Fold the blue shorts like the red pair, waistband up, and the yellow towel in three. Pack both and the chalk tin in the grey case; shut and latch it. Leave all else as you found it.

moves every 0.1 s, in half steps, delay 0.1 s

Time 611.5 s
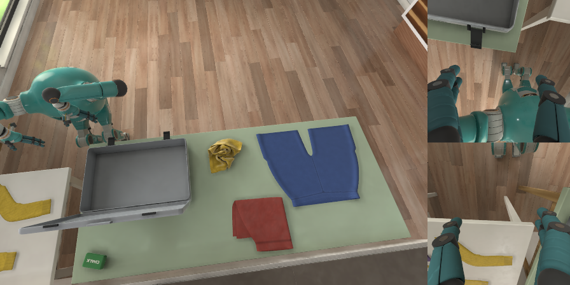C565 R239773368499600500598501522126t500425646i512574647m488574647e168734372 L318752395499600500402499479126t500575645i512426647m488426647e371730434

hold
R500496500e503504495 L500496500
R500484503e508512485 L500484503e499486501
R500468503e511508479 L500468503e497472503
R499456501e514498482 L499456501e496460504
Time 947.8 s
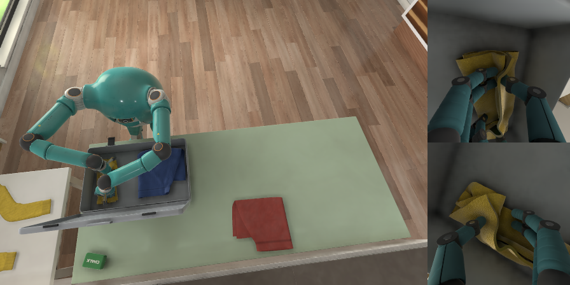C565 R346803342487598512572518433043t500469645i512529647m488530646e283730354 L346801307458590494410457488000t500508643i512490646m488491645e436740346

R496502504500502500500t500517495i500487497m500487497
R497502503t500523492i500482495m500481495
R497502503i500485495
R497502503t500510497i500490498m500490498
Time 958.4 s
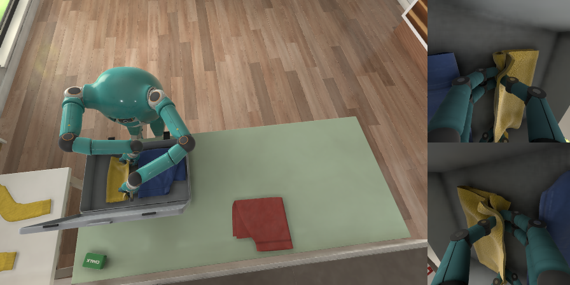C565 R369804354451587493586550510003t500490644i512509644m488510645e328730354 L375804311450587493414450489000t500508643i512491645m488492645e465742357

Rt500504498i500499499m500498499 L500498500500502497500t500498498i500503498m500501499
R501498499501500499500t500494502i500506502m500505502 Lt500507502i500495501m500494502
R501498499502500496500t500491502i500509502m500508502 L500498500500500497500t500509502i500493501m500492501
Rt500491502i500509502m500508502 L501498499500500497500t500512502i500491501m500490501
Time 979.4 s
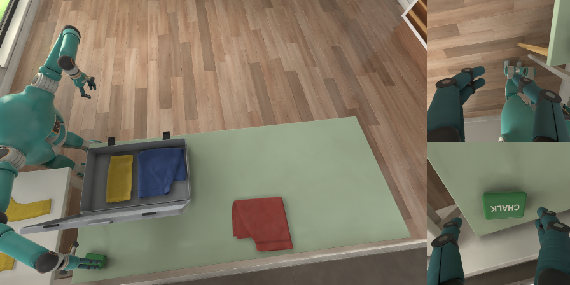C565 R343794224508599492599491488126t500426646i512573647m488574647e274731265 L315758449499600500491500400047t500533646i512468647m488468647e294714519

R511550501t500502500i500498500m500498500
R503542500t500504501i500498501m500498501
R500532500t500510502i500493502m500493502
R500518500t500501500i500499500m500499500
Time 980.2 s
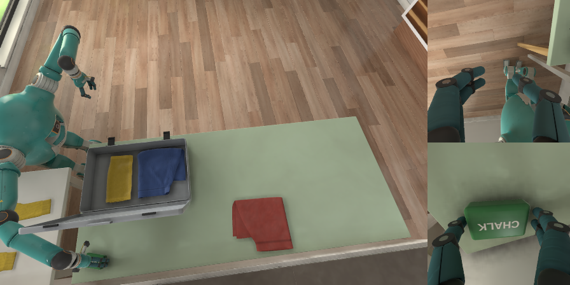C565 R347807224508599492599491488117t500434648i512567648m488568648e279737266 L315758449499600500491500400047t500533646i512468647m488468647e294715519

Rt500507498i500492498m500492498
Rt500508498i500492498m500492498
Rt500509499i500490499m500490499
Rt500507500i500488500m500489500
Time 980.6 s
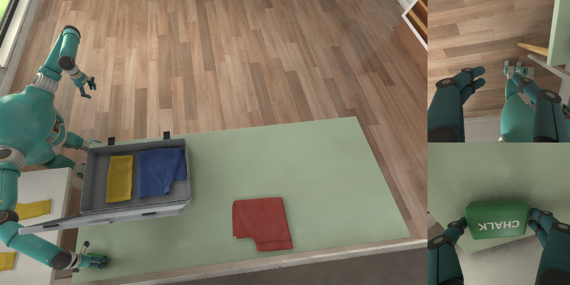C565 R347807224508599492599491488102t500441646i512560647m488560647e279737266 L315758448499600500491500400047t500533646i512468647m488468647e294715519

Rt500495501i500499501m500500501
Rt500502502i500496501m500497501
Rt500511502i500492501m500493501
Rt500518501i500485501m500485501
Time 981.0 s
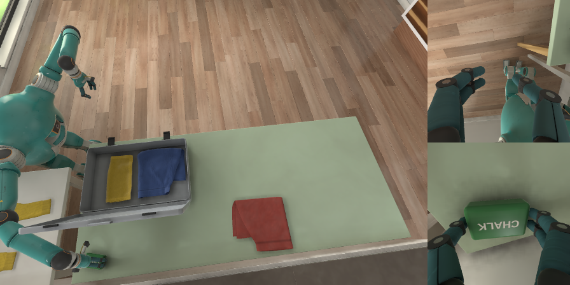C565 R347807224508599492599491488099t500441647i512556647m488556647e279737266 L315758449499600500491500400047t500533646i512468647m488468647e294715519

Rt500517500i500484500m500485500
Rt500517500i500484500
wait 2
Ri500486500
hold
R500496500
R499484501
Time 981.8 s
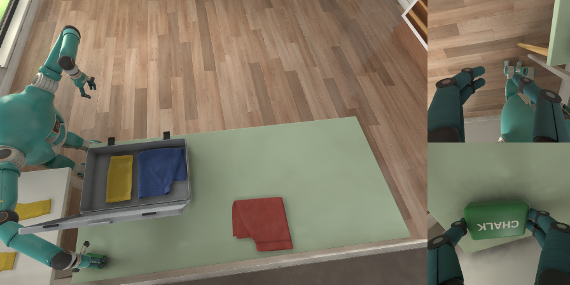C565 R347807224508599492599491488095t500442646i512554647m488554647e279737266 L315758448499600500491500400047t500533646i512468647m488468647e294715519

R496466501
R489450502
R479442503499498501500
R455446500499494501500
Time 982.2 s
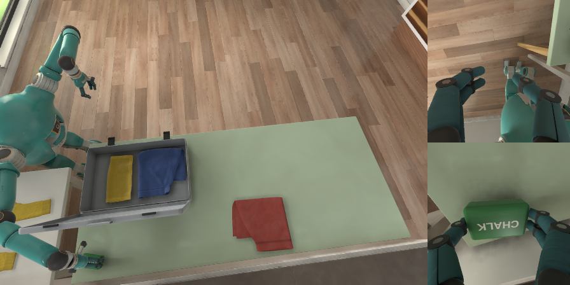C565 R346801225508599492599491488095t500442646i512554647m488554647e276734265 L315758448499600500491500400047t500533646i512468647m488468647e294715519

R435456499500490500500
R424466498500490500500
R422472503501490501500
R420474507501486501500
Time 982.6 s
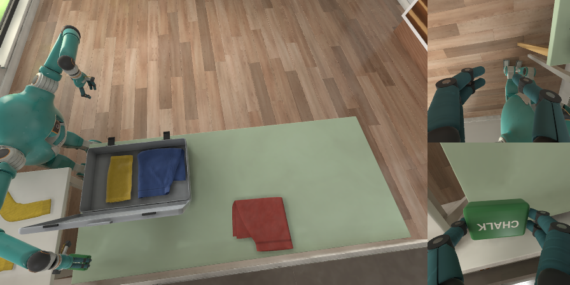C565 R333791224509599491599491494095t500442646i512554647m488554647e261729262 L315758448499600500491500400047t500533646i512468647m488468647e294715519

R421474511501480501500
R421474517500478500500e415504498
R424476522500478500500e416512502
R426480531503476500500e417514507
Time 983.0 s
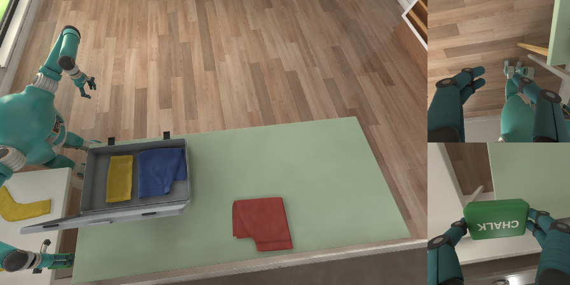C565 R316785227509599492599491507095t500442646i512554647m488554647e242728260 L315758448499600500491500400047t500533646i512468647m488468647e294715519

R428480537501474501500
R442480546501472501500
R457484551501472501500
R473486554501470501500
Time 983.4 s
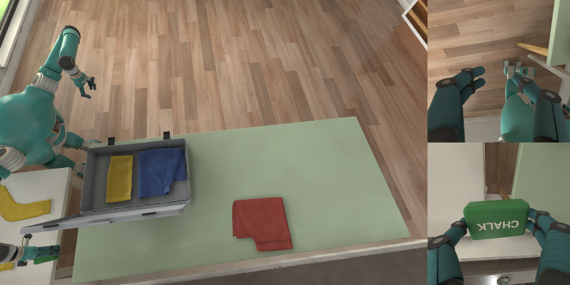C565 R300780235511599494596491527095t500442646i512554647m488554647e225731262 L315758448499600500491500400047t500533646i512468647m488468647e294715519

R484488554501468501500
R491490556501468501500
R491490559501468501500e484512503
R489492560503470500500
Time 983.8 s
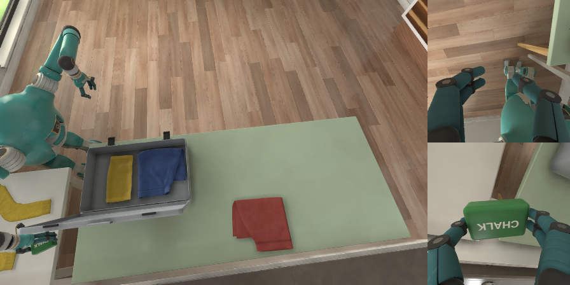C565 R296778247511599497587492548095t500442646i512554647m488554647e218732264 L315758448499600500491500400047t500533646i512468647m488468647e294715519

R491494562501470499500
R491494565500468500500
R492492563500468500500
R493494565501470501500e494510500
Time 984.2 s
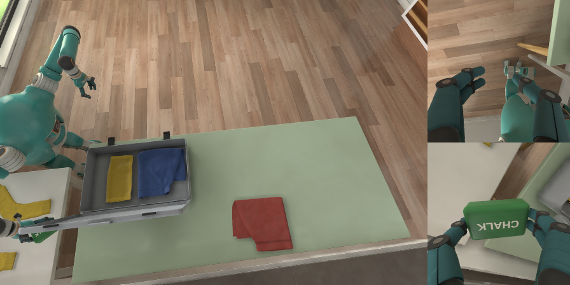C565 R293776260511599500573492568095t500442646i512554647m488554647e214734266 L315758448499600500491500400047t500533646i512468647m488468647e294715519

R493496565501470501500
R492496566501468501500
R496496565501468499500
R507498571501468499500
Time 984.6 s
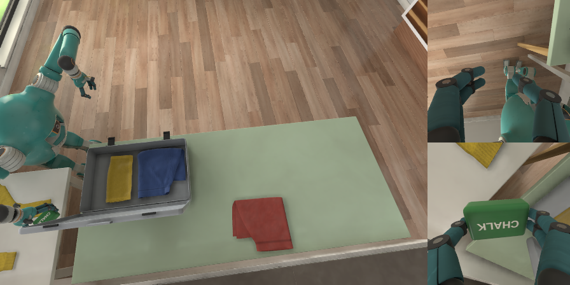C565 R292775275510599502555492583095t500442646i512554647m488554647e214735266 L315758448499600500491500400047t500533646i512468647m488468647e294715519

R520498573501470501500e542496484
R534498574501472501500
R544498571500474500500
R550498571500474500500
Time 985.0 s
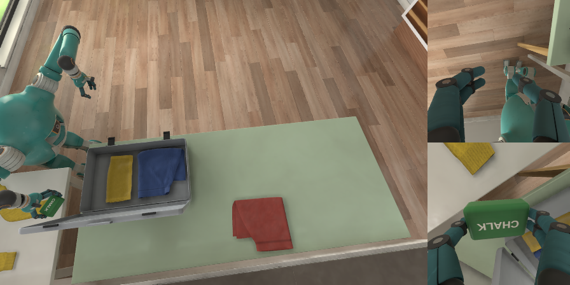C565 R295775290510599505535492593095t500442646i512554647m488554647e222734263 L315758448499600500491500400047t500533646i512468647m488468647e294715519

R553500568501474499500
R556500566501474499500
R557498561500474500500
R560500562500474500500
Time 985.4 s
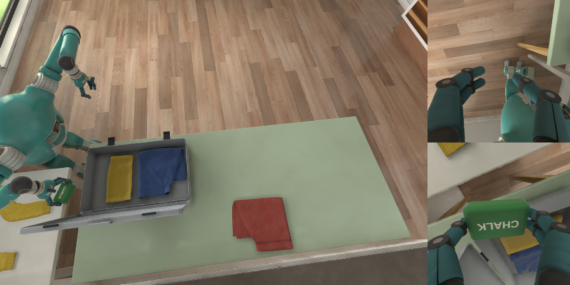C565 R307775305508599507516492598095t500442646i512554647m488554647e240728261 L315758448499600500491500400047t500533646i512468647m488468647e294715519

R560502559500476500500
R562506555500482500500
R565512549501484499500
R564522545501484499500e575490524
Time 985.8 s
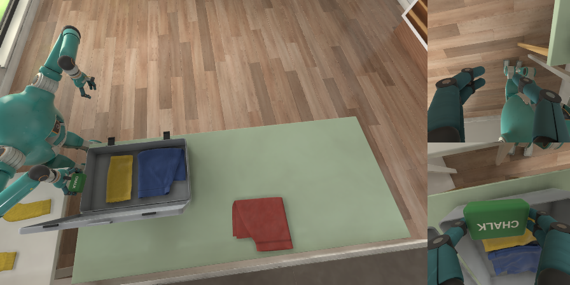C565 R320776318506600508498493600095t500442646i512554647m488554647e262724263 L315758448499600500491500400047t500533646i512468647m488468647e294715519

R555534537500486500500
R533548522499490499500
R511560506
R500554500
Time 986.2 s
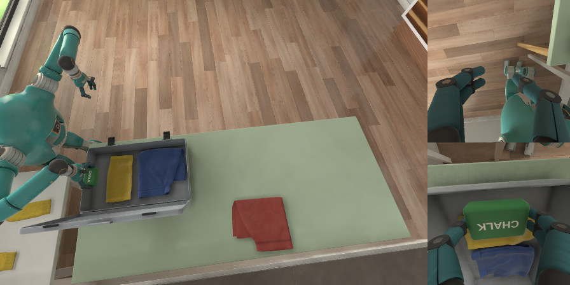C565 R331783326505600508488492599095t500442646i512554647m488554647e276724268 L315758449499600500491500400047t500533646i512468647m488468647e294715519

R500540500
R500522500
hold
hold
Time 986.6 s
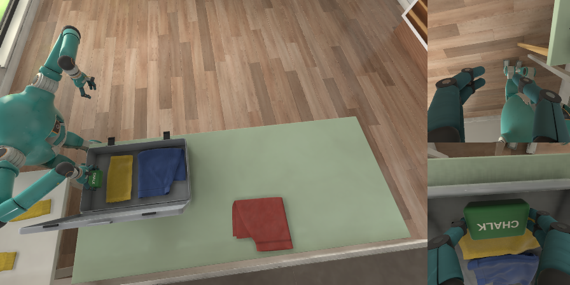C565 R331792326506599509488492599095t500442646i512554647m488554647e277726268 L315758448499600500491500400047t500533646i512468647m488468647e294715519

hold
R500506500
R500514500
R500522500
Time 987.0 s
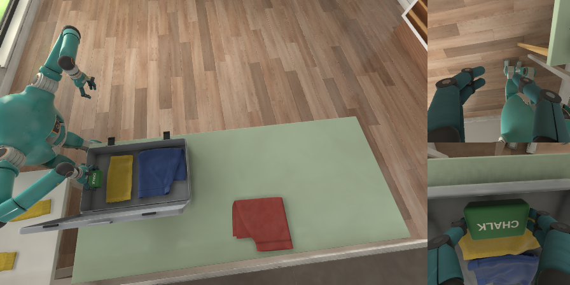C565 R331793326506599509488492599095t500442646i512554647m488554647e277726267 L315758448499600500491500400047t500533646i512468647m488468647e294715519

R500528500
R497532500503500500500
R499530499
R499524499
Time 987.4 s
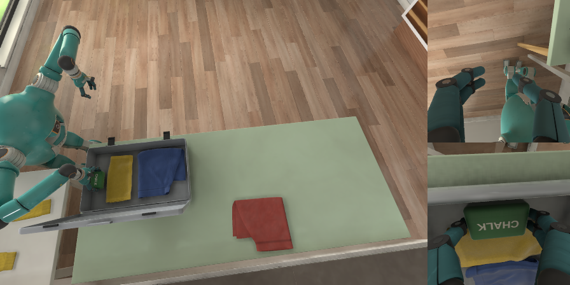C565 R331799326506599510488491599095t500442646i512554647m488554647e277728267 L315758449499600500491500400047t500533646i512468647m488468647e294715519

R500518500
hold
hold
hold
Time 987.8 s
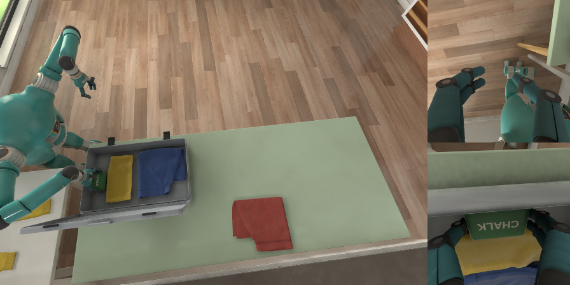C565 R331803326506599510488491599095t500442646i512554647m488554647e278730267 L315758448499600500491500400047t500533646i512468647m488468647e294715519

R500500500
R500504500
R500506500
R500506503
R500506503
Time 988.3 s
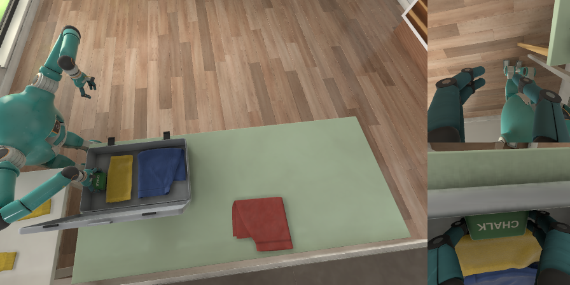C565 R331804326506599510488491599095t500442646i512554647m488554647e278730267 L315758448499600500491500400047t500533646i512468647m488468647e294715519

R500508500
R500508500
R500506500
R500506500
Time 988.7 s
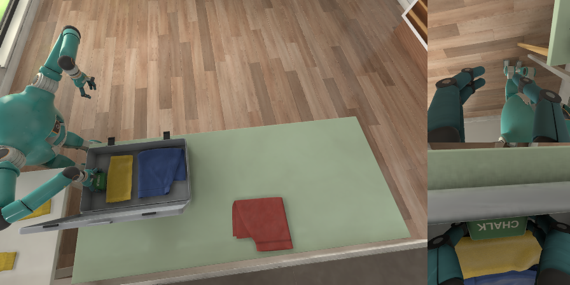C565 R331805326506599510488491599095t500442646i512554647m488554647e279730267 L315758448499600500491500400047t500533646i512468647m488468647e294715519

R500508500499500501500
R500498500
R500498500500500500500
hold
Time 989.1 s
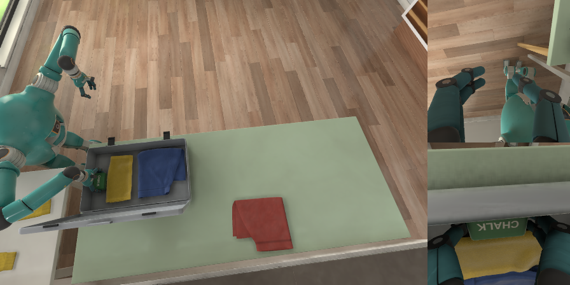C565 R331805327506599510488491599095t500442646i512554646m488554647e279730267 L315758449499600500491500400047t500533646i512468647m488468647e294715519

hold
hold
hold
R499500499t500509501i500493501m500494501
Rt500501500i500500501m500500501
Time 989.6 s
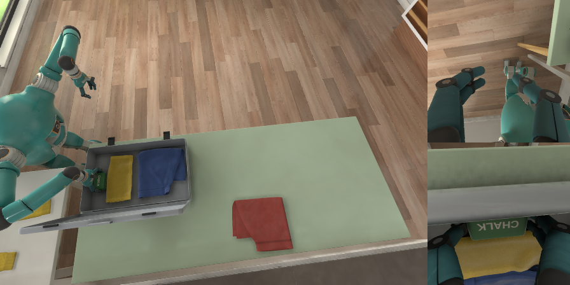C565 R331806326506599510488491599095t500442646i512554646m488554647e279731267 L315758448499600500491500400047t500533646i512468647m488468647e294715519

R500502500t500498500i500501500m500501500
Rt500497500i500502500m500502500
Rt500496500i500503500m500503500
R500500500t500493500i500508500m500508500
Rt500495500i500509500m500508500
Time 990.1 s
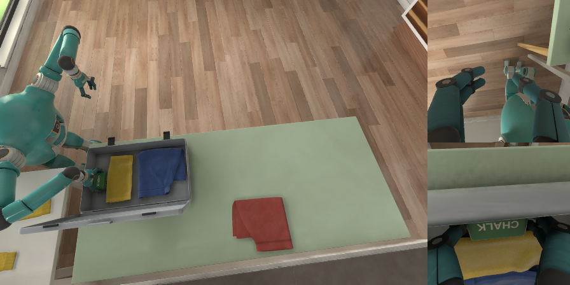C565 R331806326506599510488491599101t500438646i512557647m488556647e279731267 L315758448499600500491500400047t500533646i512468647m488468647e294715519

hold
hold
Rt500501500i500501500
hold
hold
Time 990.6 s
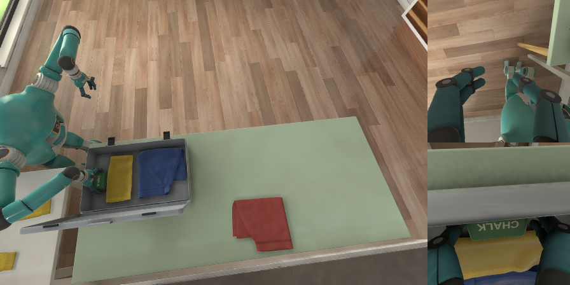C565 R331806326506599510488491599114t500434646i512565647m488564647e279731267 L315758448499600500491500400047t500533646i512468647m488468647e294715519

hold
R500486500
R500472500
R500458500
R500448500m500501500
